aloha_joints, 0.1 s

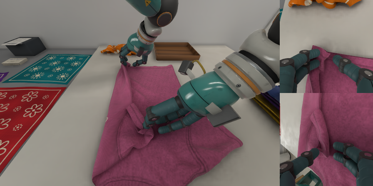R joints 89 56 -112 127 -121 20 -3, 299 -36 840, 0 59 -81, 26 -78 -57, 26, tips 0 -22 146, 12 21 147, -12 21 146. L joints 98 8 -113 54 -103 69 -15, 594 42 833, 43 39 -81, 9 -91 -40, 24, tips 0 21 145, 12 -20 146, -12 -20 147. Torso joints 488. Base. Head 0 45. Camera 189 0 1048, 71 0 -71, 0 -100 0
[1.705, 0.146, -1.978, 0.949, -1.798, 1.211, -0.256, 0.19, 0.000, 0.021, 0.145, 0.012, -0.020, 0.146, -0.012, -0.020, 0.147, 1.551, 0.976, -1.958, 2.214, -2.120, 0.346, -0.047, 0.21, 0.000, -0.022, 0.146, 0.012, 0.021, 0.147, -0.012, 0.021, 0.146, 0.488, 0.000, 0.000, 0.000, 0.002, 0.787]

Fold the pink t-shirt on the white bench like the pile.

[1.700, 0.171, -1.946, 0.959, -1.778, 1.174, -0.278, 0.20, 0.000, 0.022, 0.145, 0.012, -0.021, 0.147, -0.012, -0.020, 0.147, 1.603, 0.953, -1.981, 2.221, -2.065, 0.410, -0.045, 0.21, 0.000, -0.022, 0.146, 0.012, 0.021, 0.146, -0.012, 0.021, 0.146, 0.488, 0.000, 0.000, 0.000, 0.002, 0.785]
